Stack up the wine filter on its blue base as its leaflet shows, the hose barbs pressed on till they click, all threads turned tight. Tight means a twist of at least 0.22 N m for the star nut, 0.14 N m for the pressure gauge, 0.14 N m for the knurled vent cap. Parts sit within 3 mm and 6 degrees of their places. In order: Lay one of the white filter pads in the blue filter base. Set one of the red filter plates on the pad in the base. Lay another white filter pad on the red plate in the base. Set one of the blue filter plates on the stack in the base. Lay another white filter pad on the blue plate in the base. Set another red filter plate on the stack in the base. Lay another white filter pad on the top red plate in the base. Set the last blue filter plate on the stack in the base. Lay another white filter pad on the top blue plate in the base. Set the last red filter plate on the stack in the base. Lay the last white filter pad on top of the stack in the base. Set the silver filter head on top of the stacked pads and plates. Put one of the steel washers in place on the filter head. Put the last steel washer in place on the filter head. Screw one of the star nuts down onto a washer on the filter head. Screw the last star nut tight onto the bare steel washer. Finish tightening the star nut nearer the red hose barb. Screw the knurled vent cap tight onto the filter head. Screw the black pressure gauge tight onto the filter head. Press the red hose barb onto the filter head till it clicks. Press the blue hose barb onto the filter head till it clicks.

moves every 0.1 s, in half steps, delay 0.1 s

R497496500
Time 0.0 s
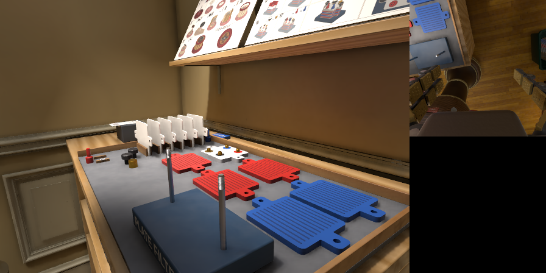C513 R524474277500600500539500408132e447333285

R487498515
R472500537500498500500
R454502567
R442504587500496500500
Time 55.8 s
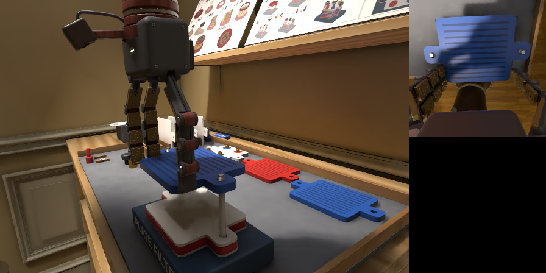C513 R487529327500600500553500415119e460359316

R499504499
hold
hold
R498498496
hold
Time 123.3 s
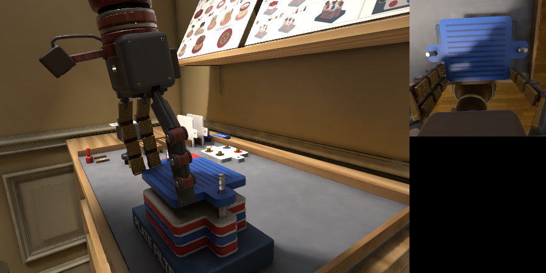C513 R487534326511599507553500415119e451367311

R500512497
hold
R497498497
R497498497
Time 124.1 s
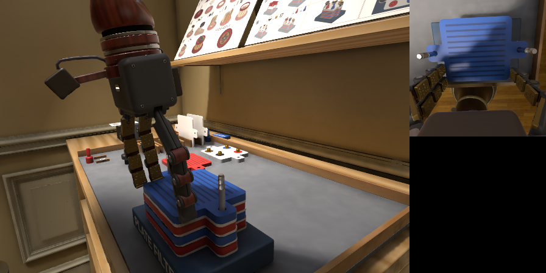C513 R487537327511599507553500415119e451369311

hold
hold
hold
hold
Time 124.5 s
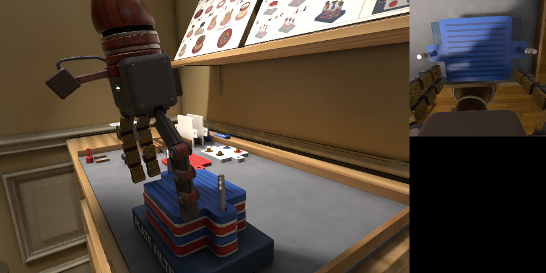C513 R487537327511599507553500415132e451369311

R494474495
R488452495
R489442509498500496500
R492448525495500493500
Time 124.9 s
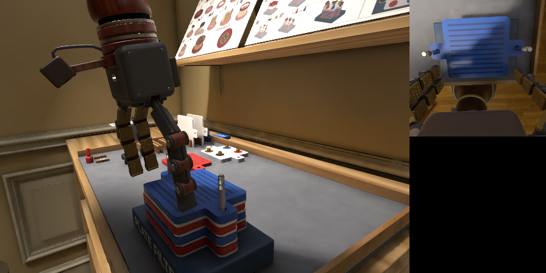C513 R486533326511599507553500415132e450364311

R495452536494500492500
R495456557492500491500
R492458584494498489500
R488464601495498488500
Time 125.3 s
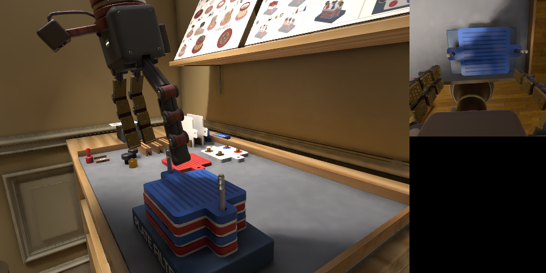C513 R485523334517598503552494415132e456352323

R485470607496498489500e461488586
R484476609499498489500
R488480610501498490500
R490486608502498491500
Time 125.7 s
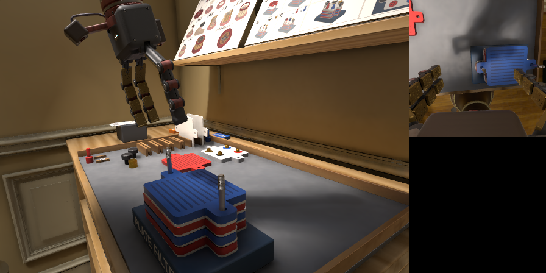C513 R483517356525597500552486416132e449348341

R491488612504498490500
R490490614505498488500
R487490611506498490500
R488492610506498490500
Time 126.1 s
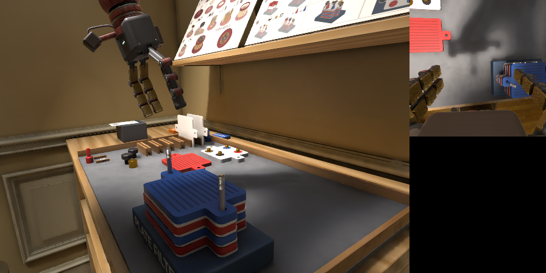C513 R481515380532595501552483416132e441349354

R488494610506496490500
R488498610509496490500
R490498611511496488500
R490500611512496487500
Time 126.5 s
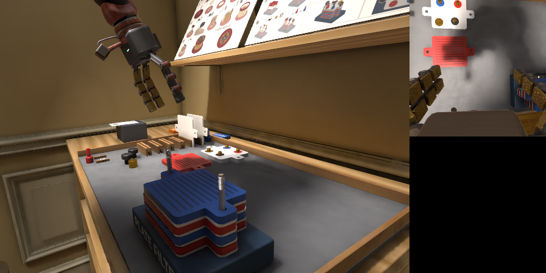C513 R479515406540591506552483416132e432355366

R488502613513496488500
R487504611513496488500
R490504611515496486500
R490508611517496483500
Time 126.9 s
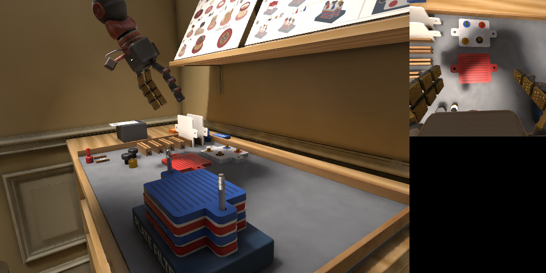C513 R478516427547587512552484416132e428361373

R490512611519496482500
R490516611522496482500
R490518611524496482500
R489526603527494479500
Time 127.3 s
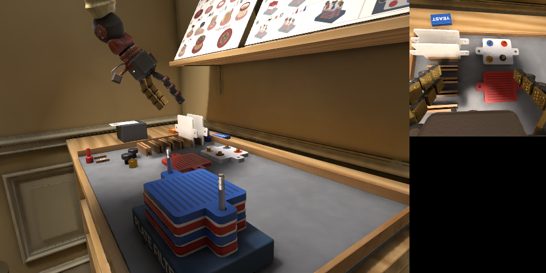C513 R476519453558578524551488415132e421377386

R492532594530494476500
R493536574531496474500
R495536554531496474500
R495532533526496480500
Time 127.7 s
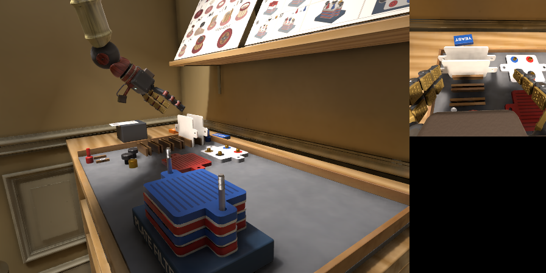C513 R475525470568564536551494414132e417390392

R498524520520496486500
R501510508512498492500
hold
hold
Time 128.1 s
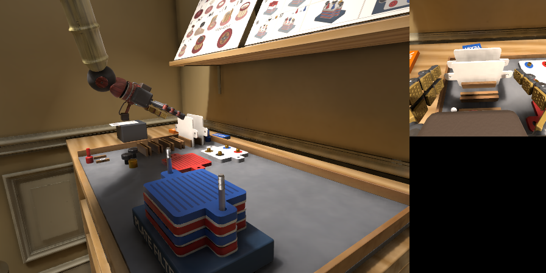C513 R474532476574551545552500415132e415403396

hold
hold
hold
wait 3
R514504505
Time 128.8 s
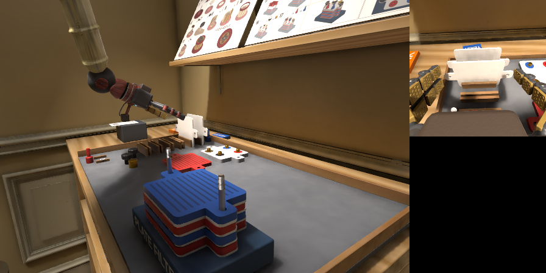C513 R474531476574550545552500415132e415403396

R528512514
R534516516
R526512513
R520510510
